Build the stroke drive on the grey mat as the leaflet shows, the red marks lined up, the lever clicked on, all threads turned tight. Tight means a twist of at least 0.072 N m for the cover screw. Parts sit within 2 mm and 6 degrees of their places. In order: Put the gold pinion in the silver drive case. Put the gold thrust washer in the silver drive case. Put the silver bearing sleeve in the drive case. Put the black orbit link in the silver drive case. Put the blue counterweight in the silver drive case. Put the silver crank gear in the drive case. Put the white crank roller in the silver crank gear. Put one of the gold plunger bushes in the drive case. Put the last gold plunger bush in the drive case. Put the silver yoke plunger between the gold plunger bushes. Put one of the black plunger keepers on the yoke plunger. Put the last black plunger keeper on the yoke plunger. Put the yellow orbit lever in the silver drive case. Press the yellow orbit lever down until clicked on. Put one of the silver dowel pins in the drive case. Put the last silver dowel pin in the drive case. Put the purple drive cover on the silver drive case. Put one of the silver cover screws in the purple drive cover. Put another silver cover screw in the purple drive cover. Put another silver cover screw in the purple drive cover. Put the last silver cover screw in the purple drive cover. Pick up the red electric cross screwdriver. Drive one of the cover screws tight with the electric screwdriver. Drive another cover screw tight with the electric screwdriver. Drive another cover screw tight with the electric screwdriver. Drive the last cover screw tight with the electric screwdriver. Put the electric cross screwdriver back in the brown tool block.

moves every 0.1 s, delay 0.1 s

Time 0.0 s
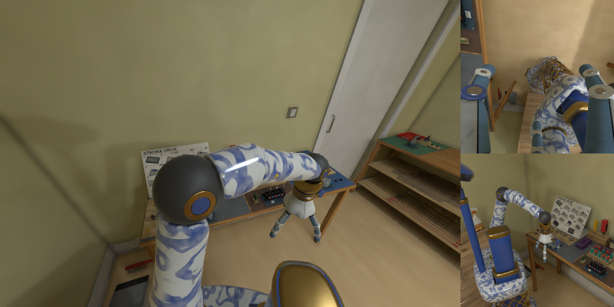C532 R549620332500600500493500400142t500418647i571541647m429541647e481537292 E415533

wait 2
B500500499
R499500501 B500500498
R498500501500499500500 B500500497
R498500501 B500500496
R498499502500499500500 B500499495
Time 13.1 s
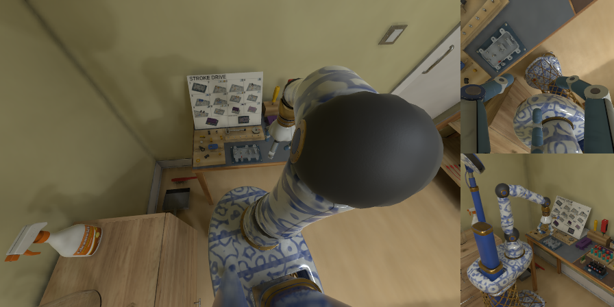C557 R541625342502600499550498414076t500448647i537521645m463521645e523525274 E486557

R447511541501477501500t500512491i491495494m509495493
R447511541501478501500t500512488i491495498m509495497
R448510541501479502500t500512490i490494499m509495499
R448510541501481502500t500509494i491495500m510494500
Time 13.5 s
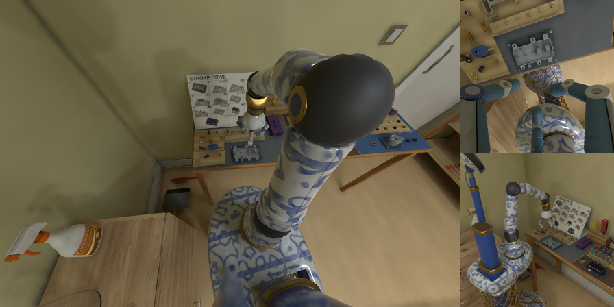C557 R518630359502600499577498436048t500462641i525514633m475515633e526527292 E486557

R449510540501483501500t500507498i495497500m504497500
R455509535501487501500t500505499i496498500m504497500
R462509529501490501500t500505500
R474511521501493501500t500505500m502499500
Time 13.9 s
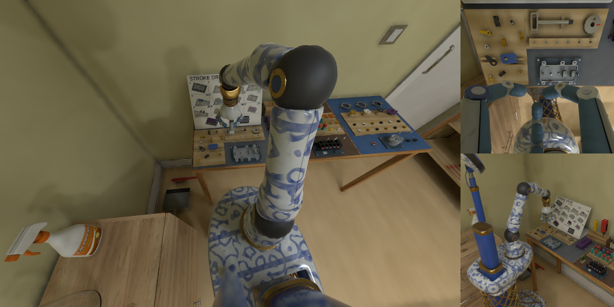C557 R496634375501600499591499459027t500473633i516509633m483509633e524534312 E486557

R485513513501496501500t500507500
R493509506t500506500m501500500e501506510
Rt500505500
R501500501t500502499i496498498m504498498
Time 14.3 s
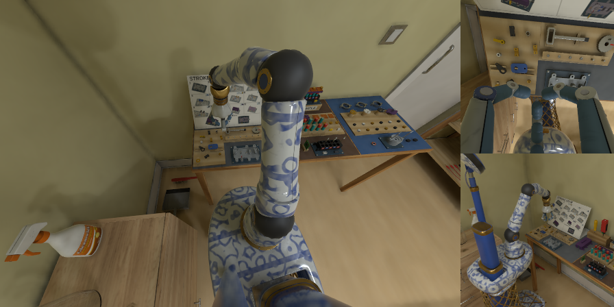C557 R485639383500600500595500468019t500481633i514508633m485508633e521539320 E486557

Rt500502500i501500500m501500500
R500501499500498500500t500501500i501500500
R499505495500489500500m498501501
R498510491500478500500
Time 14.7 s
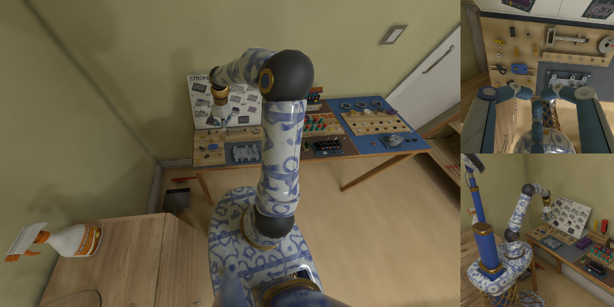C557 R485639383500600500595500469015t500484632i513508632m487508632e522539320 E486557

R498516490500469500500
R498521490500464500500
R498521491500462500500
R497519491500461500500e508507509
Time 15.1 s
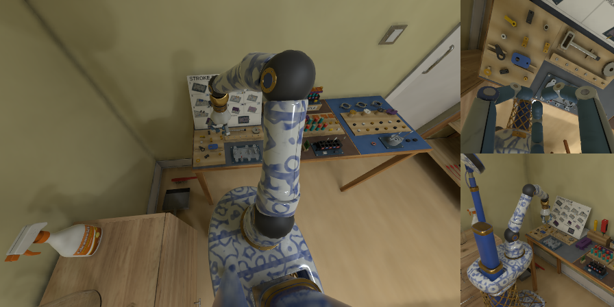C557 R484646379500600500599500512017t500484633i514508632m486508633e523540322 E486557

R498519491500461500500e509508510
R498519492500461500500e508508510
R498518492500462500500e508508511
R498518492500462500500
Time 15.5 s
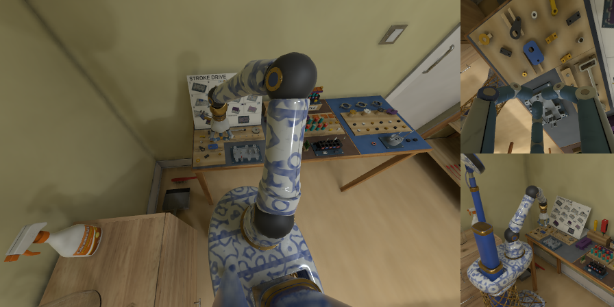C557 R483654375500600500576500565017t500484633i514508632m486508633e526543326 E486557

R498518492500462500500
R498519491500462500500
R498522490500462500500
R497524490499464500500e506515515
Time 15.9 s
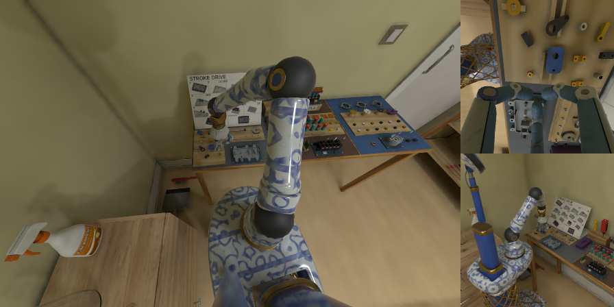C557 R483663371500600500526500597017t500484633i514508632m486508633e529547331 E486557

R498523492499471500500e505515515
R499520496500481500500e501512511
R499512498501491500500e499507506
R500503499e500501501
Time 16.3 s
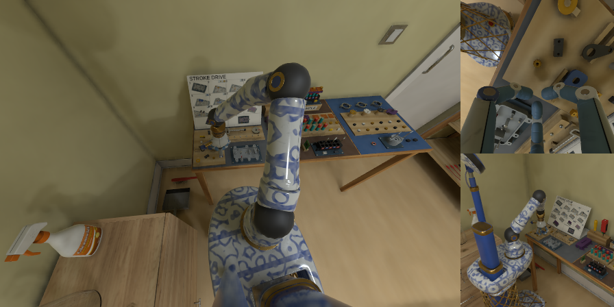C557 R481673368500600500482500598017t500484633i514508632m486508633e530553337 E486557

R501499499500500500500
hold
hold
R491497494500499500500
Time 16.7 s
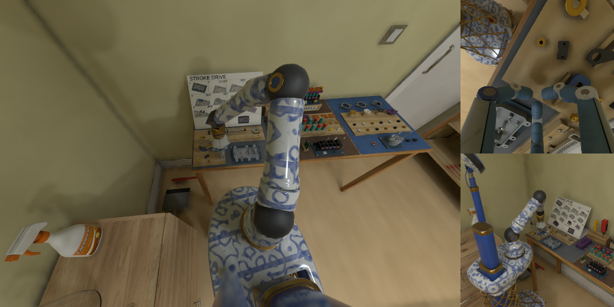C557 R482674368500600500480500598017t500484633i514508632m486508633e530553337 E486557

R482494486
R474494480500498500500
R470496477500496500500
R475502480
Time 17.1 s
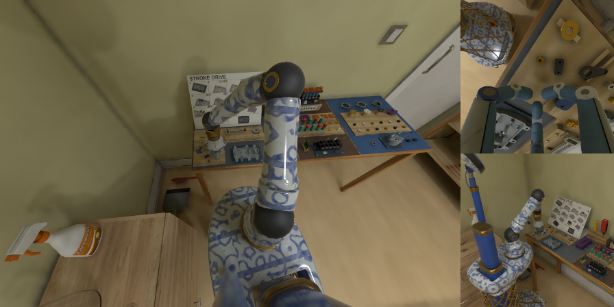C557 R476672364500600500478500598017t500484633i514508632m486508633e526551335 E486557

R483507486500498501500
R492505494
R498502498
R500500500
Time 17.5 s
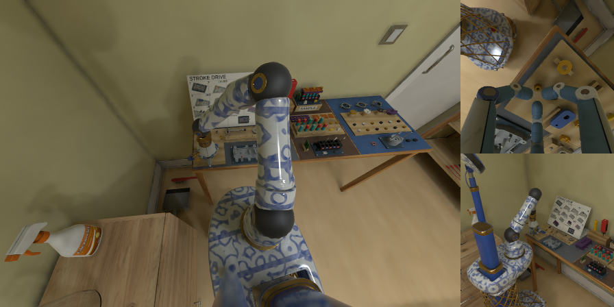C557 R467674356500600500474500597017t500484633i514508632m486508633e520552335 E486557

hold
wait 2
R499506499499500499500
R498511499
R498512500
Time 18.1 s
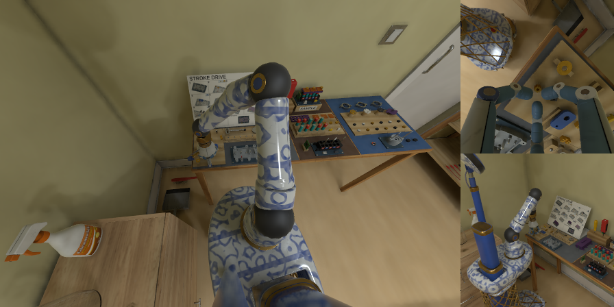C557 R467674356500600500474500597017t500484633i514508632m486508633e519552336 E486557

R499510499
R500506499
hold
R500500500
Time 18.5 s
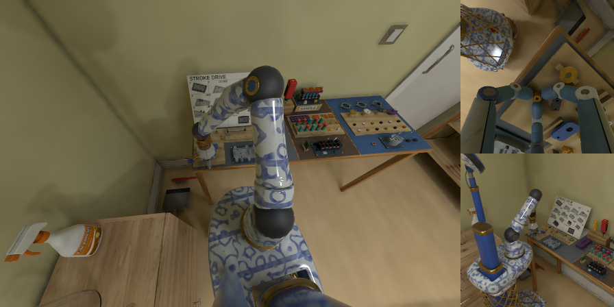C557 R466679355500600499474501597017t500484633i514508632m486508633e517555338 E486557

R500500500t500503500i498499500m503499500
Rt500505500i496498500m505498500
Rt500505500m505497500
Rt500505500i496498500m505497500
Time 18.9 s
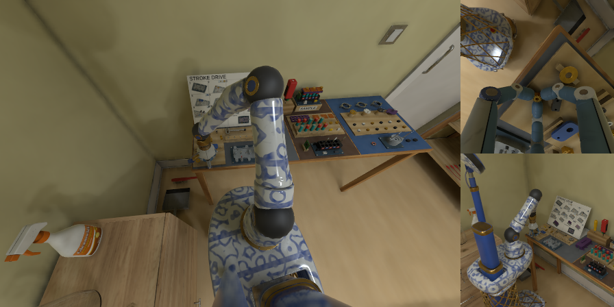C557 R466679355500600499474501597013t500486633i513507632m488507633e517555338 E486557

Rt500499500i498499500m501499500
Rt500501498i497499498m503498497
hold
R501496500e505499500
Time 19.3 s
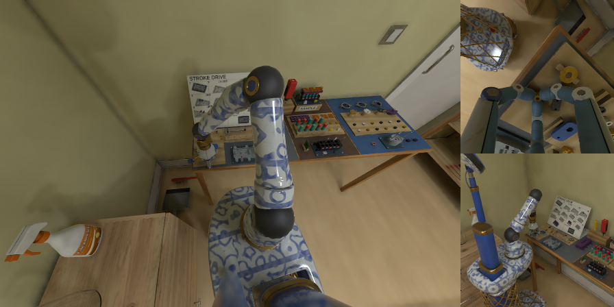C557 R466679355500600499474501597009t500488633i511506633m490506633e517555338 E486557

R503491501500501500500
R509487503m502499499
R516485505500501500500
R528487509500503500500i498499499
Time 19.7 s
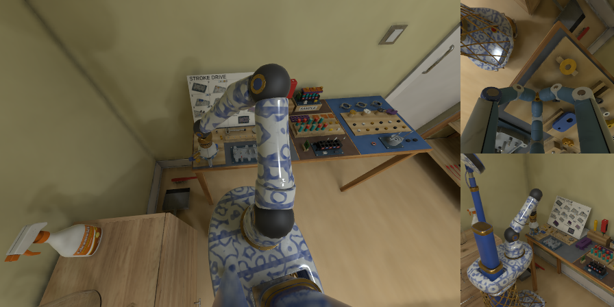C557 R468676356500600499475501597008t500488632i511506632m490505632e520553337 E486557

R539492513500505500500
R547494516500506500500e533493492
R550494517500507500500e534495491
R546495515500506500500e529496490
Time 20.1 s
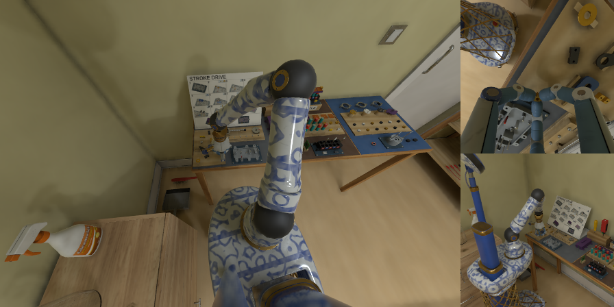C557 R487671363500600500483500598008t500488632i511506632m490506633e531549333 E486557

R538497512500504500500e522498492
R526503508500503500500e514501498
R516507505
R507506503
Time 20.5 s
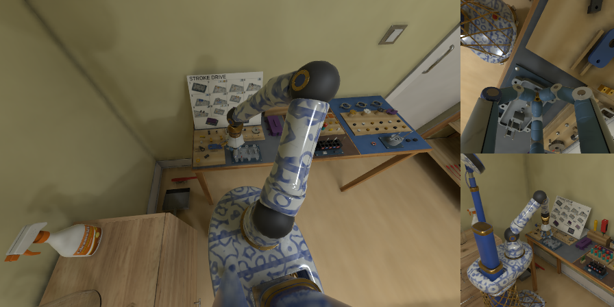C557 R501671367499600500489500599008t500488632i511506632m490506633e542548330 E486557

R502502501500500499500
Rt500501500i498498498
hold
hold
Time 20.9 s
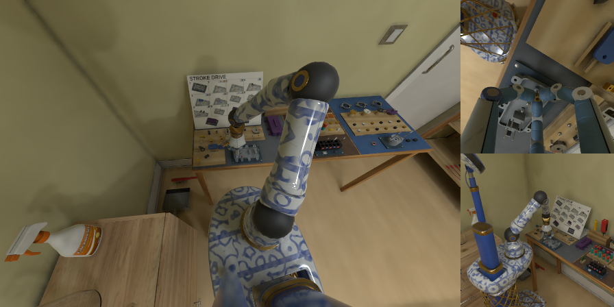C557 R502672368500600500489500599008t500488632i511506632m490506633e542549331 E486557

R501501500501499500500
R501503499502499500500
R501503499
R500503500
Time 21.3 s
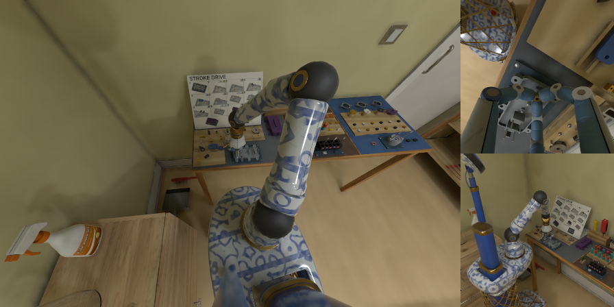C557 R503673368500600501488499599008t500488632i511505632m490506633e542549330 E486557

R500503500
R500503500
R500504500
R500505500
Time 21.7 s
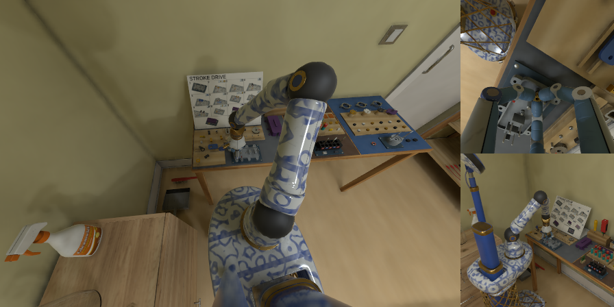C557 R503675368500600501488499599008t500488632i511505632m490506633e541549331 E486557

R500504500
R500501500
hold
hold
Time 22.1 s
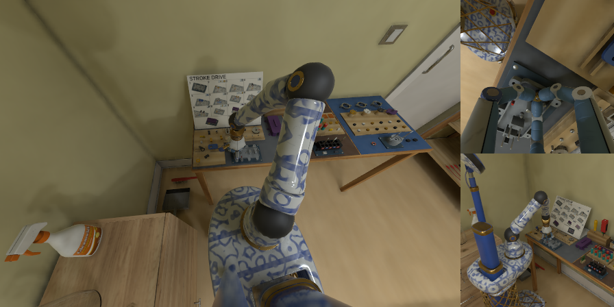C557 R503676368500600501488499599008t500488632i511505632m490506633e541550332 E486557

Ri499499499
Rt500501500i499500500m501500500
Rt500499500i501500500m499500500
Rt500498500i501501500m499501500
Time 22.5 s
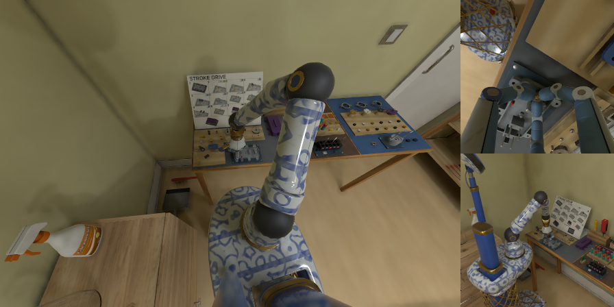C557 R503676368500600501488499599008t500488633i511505632m490506633e541550332 E486557

Ri502501500m498501500
Rt500498500
R500498500t500498500i502501500m497501500
R497489499500499501500t500494500i505503500m494504500
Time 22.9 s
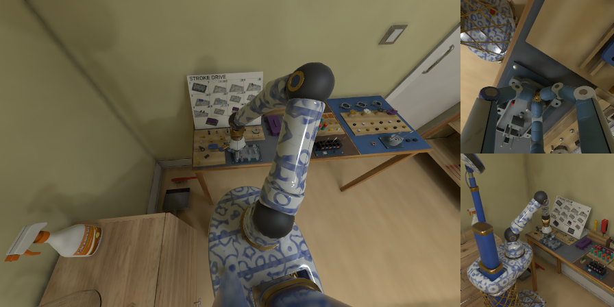C557 R503676368500600501488499599013t500486633i513506632m488507633e541550332 E486557

R492480498
R478479495500497500500i504503500
R462484492500495499500m498501500e483496499
R448491489499493499500e476502507
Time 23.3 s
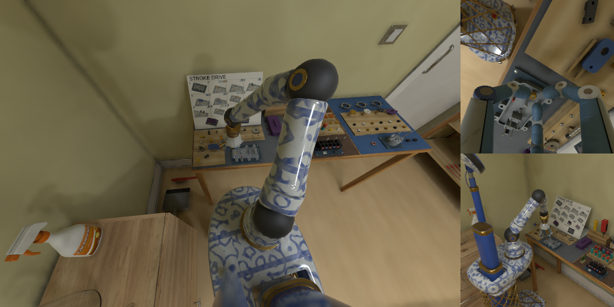C557 R495668366499600502484498599024t500480633i517509632m483510633e540546329 E486557

R439496487499491500500e469507512
R437499486499490500500e466509513
R439499486499491500500e465511513
R445502487500492501500e467513512
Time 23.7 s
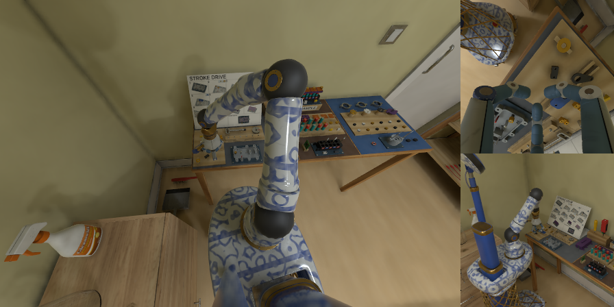C557 R470667360500600500471500596025t500480633i518510632m482510633e527549333 E486557

R455506490500494501500
R470512494500496501500
R485516497
R494511498500499500500
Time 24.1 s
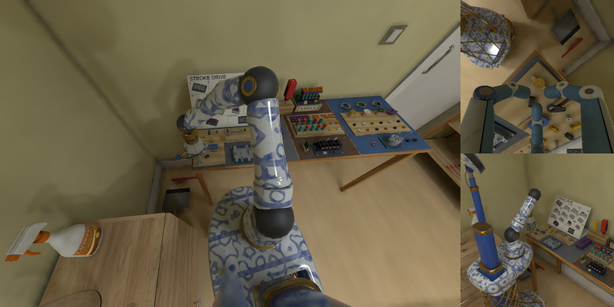C557 R453671356500600500464500593025t500480633i518510632m482510633e514555338 E486557

hold
hold
hold
hold
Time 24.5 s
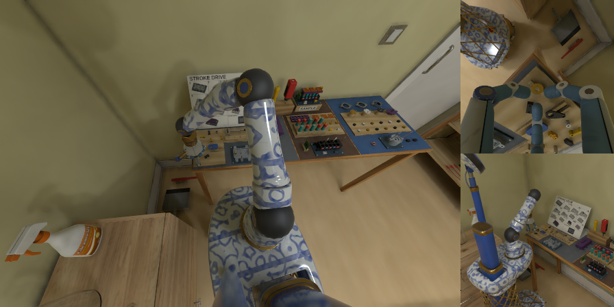C557 R452673356500600500463500593025t500480633i518510632m482510633e511557339 E486557

R501505501500500501500
R501511501
R501512500
R500509500
R500506500
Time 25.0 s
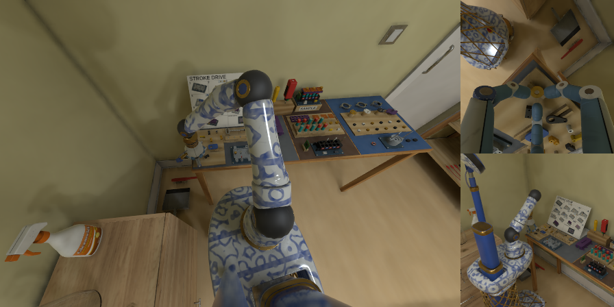C557 R452676356500600500463500593025t500480633i518510632m482510633e511558340 E486557

Rt500503500i498499501m503499500
Rt500506500i496498501m505497500
Ri496498500
Rt500504500i495498500m505497500
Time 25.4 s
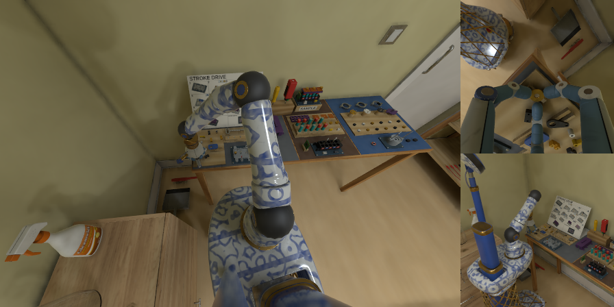C557 R452678356500600500463500593023t500481633i517510633m483510633e510559340 E486557

Rt500499499i499499499m501499499
Rt500501498i496498497m504498497
R501500500t500503498i494497496m505497496
R502495500t500503498
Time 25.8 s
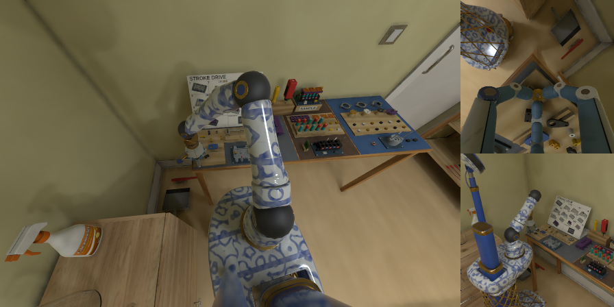C557 R452678356499600500463500593017t500484633i515508634m486508633e510559340 E486557

R505491501i495498497
R514490503500496500500i495497497m505498497
R526491505500492500500
R539493508500487500500e534492497
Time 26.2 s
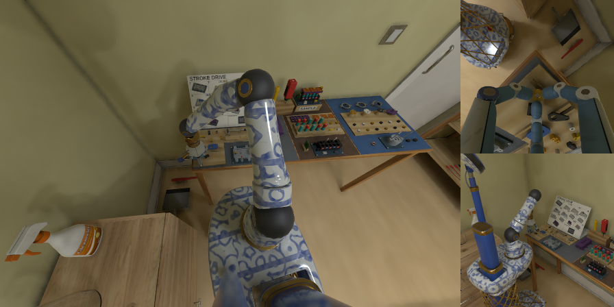C557 R455675357499600500461500592017t500484632i515508633m486507633e513557339 E486557

R549495510500481500500e542494497
R557495512500476500500e547495495
R559495512500473499500e549496492
R561496512500472499500e549499489
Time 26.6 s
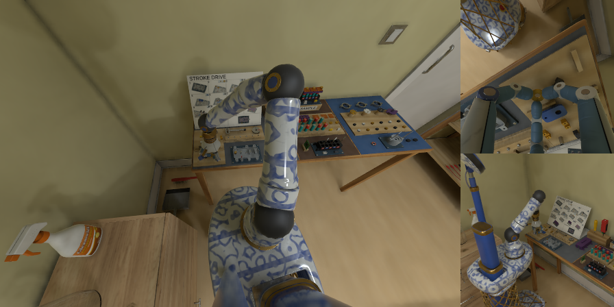C557 R475672361499600500437499578017t500484632i515508633m486507633e531553337 E486557

R558496512499474499500e546500487
R551496510499479499500e538501487
R542498509500485499500e530502489
R530504506500491499500
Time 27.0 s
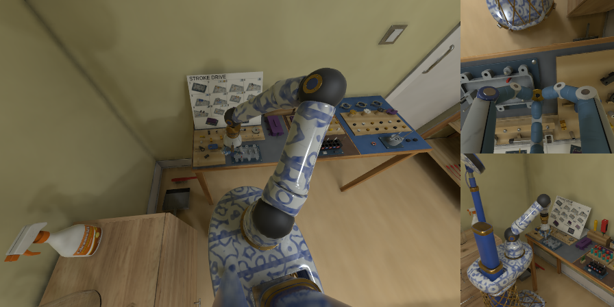C557 R498670366499600500414499552017t500484632i515508633m486507633e551553332 E486557

R518508504500495499500
R508506502
hold
Ri496496497m506499496
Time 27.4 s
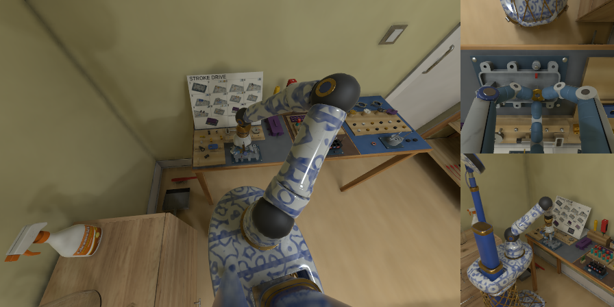C557 R510672369500600500408500540017t500484632i515508633m486507633e557555330 E486557

hold
R500500500
R501501500
R501503501
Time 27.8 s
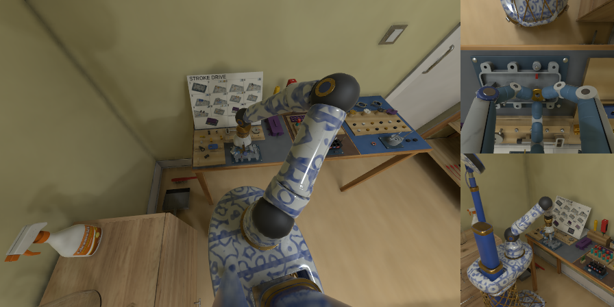C557 R510672369500600500408500540017t500484632i516508633m486508632e557555330 E486557

R500503501
R500502500
R500502500
R500502500i495497497m504498498
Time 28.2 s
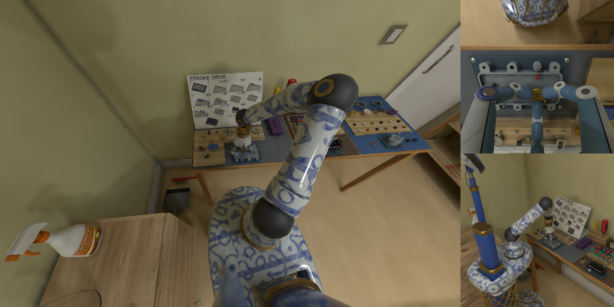C557 R510674369500600500408500540017t500484632i516508633m487508632e557555331 E486557

R500503500
R500504500
R500506500
R500505500
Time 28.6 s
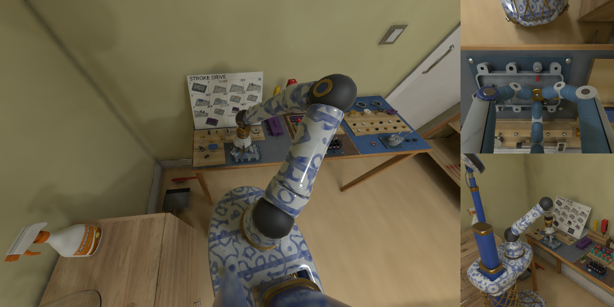C557 R510675369500600500408500540017t500484632i516508633m486508633e557556332 E486557

R500505500
R500505500
hold
hold
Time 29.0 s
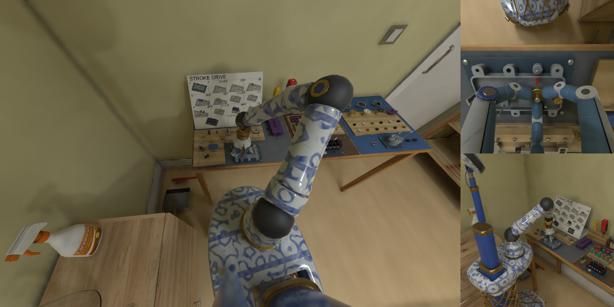C557 R510677369500600500408500540017t500484632i516508633m486508633e556557333 E486557

hold
Rt500502499i497499498m502499498
Rt500501500i499500500m501500500
Rt500499500i501500500m499501500
Rt500498500i502501500m498501500
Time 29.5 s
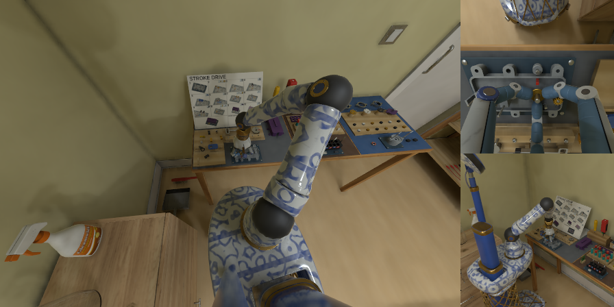C557 R510678369500600500408500540017t500484633i515508633m486508633e556558333 E486557

Rt500497500i503501500m498501500
Ri501501500m498501500
hold
Rm499501500
R500494500t500502499i498500499m501499499
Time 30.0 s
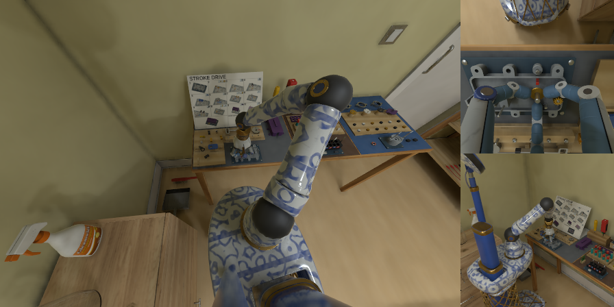C557 R510678369500600500408500540022t500481633i517509633m484509633e556558333 E486557

R498482501t500504498i495498497m504498497
R491476509500498500500t500501500i498500499m501500500
R480477521500495500500t500502499i497498498m503499498
R469484534500491500500t500502500i497498499m503498499e489515519
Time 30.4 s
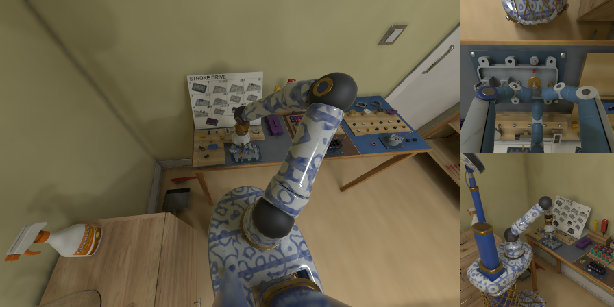C557 R507670372500600500408500538017t500483632i514508631m486508631e556555331 E486557

R460493543500488500500t500499501i500500501m500500501
R457499547500487500500t500501500i498499500m502499500
R455500547500487500500t500499501i502501502m498501502
R459501544501488500500
